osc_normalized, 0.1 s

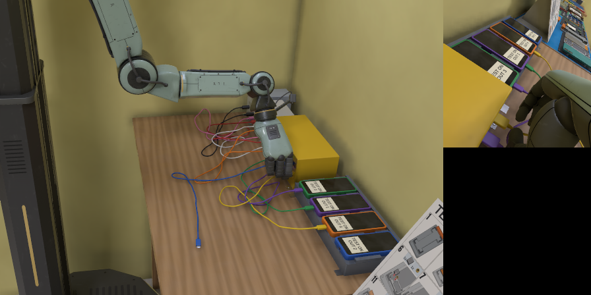R 577 -81 50, 12 12 -99, 7 -99 -11, 4, tips 22 40 129, 24 73 131, 8 53 89, -13 48 79. Base. Camera 127 -1262 830, 20 85 -49, 98 -20 5

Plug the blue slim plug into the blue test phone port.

[-0.075, -0.032, 0.057, -0.007, -0.030, -0.070, 0.92, 0.000, 0.000, 0.000, 0.000, 0.000, 0.000, 0.000, 0.000, 0.000, 0.000, 0.000, 0.000, 0.000, 0.000, 0.000]
